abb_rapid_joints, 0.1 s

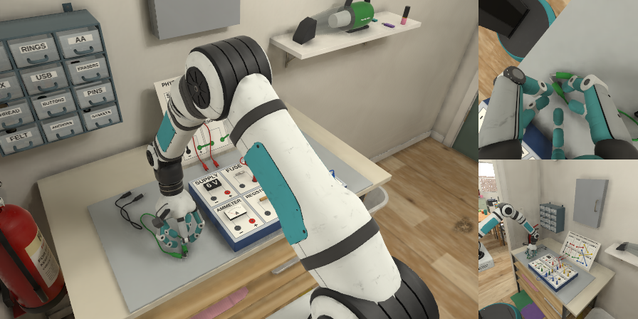R joints -6 51 93 5 53 10, 552 68 42, -29 4 -95, 94 -14 -30, 36, tips 0 -26 132, 23 -8 143, 15 21 133, -15 21 132, -23 -8 143. Torso joints 729. Base. Camera -35 255 811, 66 -41 -63, -52 -85 1
MoveAbsJ [-5.7,50.8,93.4,5.4,52.6,10.3], vmax, fine, tool0;
g_MoveTo 35.5;
Set_thumb [0.0,-26.0,132.2];
Set_index [22.6,-7.5,143.4];
Set_middle [15.0,20.7,132.6];
Set_ring [-15.0,20.9,132.3];
Set_little [-22.9,-7.8,143.4];
Set_torso [728.6];
Set_base [0.0,0.0,0.0];

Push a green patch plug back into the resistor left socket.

MoveAbsJ [-5.7,50.9,93.3,5.4,52.6,10.3], vmax, fine, tool0;
Set_thumb [0.0,-26.1,132.2];
Set_index [19.7,-6.1,142.1];
Set_middle [15.1,20.9,132.8];
Set_ring [-15.1,21.2,132.5];
Set_little [-20.0,-7.1,142.1];
Set_base [-0.1,0.0,0.0];
